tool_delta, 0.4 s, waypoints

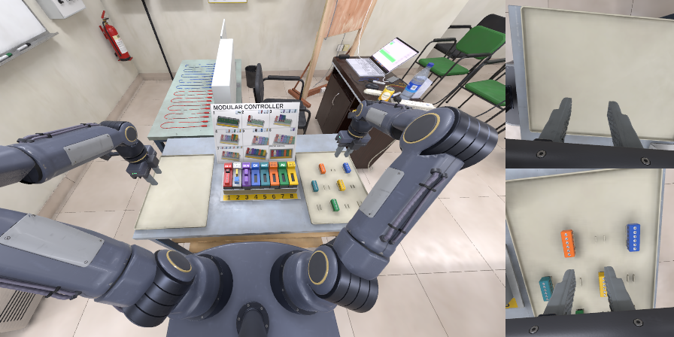R 400 578 492, -1 100 0, 100 1 3, 34. L -374 549 352, 0 100 0, -3 0 100, 42. Base. Head -2 54. Camera 729, 0 81 58, 100 0 0

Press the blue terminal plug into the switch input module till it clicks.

R513584556499500500500 L500500500
